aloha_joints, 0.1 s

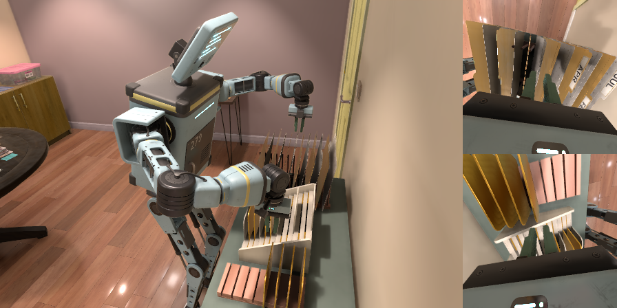R joints 102 48 -101 102 -92 80 -42, 465 -251 959, -2 0 -100, -99 -11 2, 15. L joints 94 65 -76 105 89 -98 -46, 437 373 1045, -4 0 -100, 100 9 -4, 17. Torso joints 495. Base. Camera 647 -995 1686, -34 80 -49, 93 36 -5
[1.641, 1.139, -1.329, 1.827, 1.561, -1.712, -0.803, 0.15, 1.778, 0.832, -1.757, 1.773, -1.605, 1.390, -0.733, 0.13, 0.495, 0.000, 0.000, 0.000]

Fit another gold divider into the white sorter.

[1.641, 1.138, -1.330, 1.826, 1.560, -1.713, -0.804, 0.15, 1.756, 0.901, -1.756, 1.706, -1.603, 1.381, -0.868, 0.13, 0.495, 0.000, 0.000, 0.000]
